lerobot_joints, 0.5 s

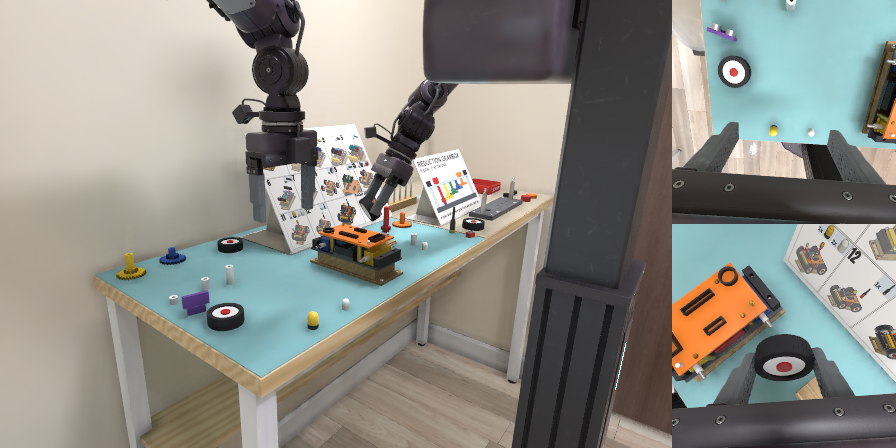R joints 81 57 -129 123 -18 -25 -102, 362 -113 108, 27 40 -87, 82 -57 -1, 56. L joints 95 61 -119 135 -70 -15 -21, 300 219 182, 0 0 -100, -2 -100 0, 93. Torso joints 856. Base. Camera -202 695 364, 61 -74 -29, -77 -64 1
{"right_j1.pos": 80.9, "right_j2.pos": 57.0, "right_j3.pos": -128.8, "right_j4.pos": 122.9, "right_j5.pos": -18.1, "right_j6.pos": -24.9, "right_j7.pos": -102.1, "right_grip.pos": 51, "left_j1.pos": 95.4, "left_j2.pos": 61.5, "left_j3.pos": -119.2, "left_j4.pos": 134.9, "left_j5.pos": -70.3, "left_j6.pos": -15.2, "left_j7.pos": -21.1, "left_grip.pos": 85, "t1.pos": 855.7, "forward.pos": 0.0, "left.pos": 0.0, "turn_left.pos": 0.0}

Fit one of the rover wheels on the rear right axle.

{"right_j1.pos": 64.8, "right_j2.pos": 53.5, "right_j3.pos": -124.9, "right_j4.pos": 95.5, "right_j5.pos": 2.7, "right_j6.pos": 24.0, "right_j7.pos": -136.2, "right_grip.pos": 42, "left_j1.pos": 95.4, "left_j2.pos": 61.6, "left_j3.pos": -119.2, "left_j4.pos": 134.8, "left_j5.pos": -70.3, "left_j6.pos": -15.2, "left_j7.pos": -21.3, "left_grip.pos": 85, "t1.pos": 855.4, "forward.pos": 0.1, "left.pos": 0.1, "turn_left.pos": 0.0}
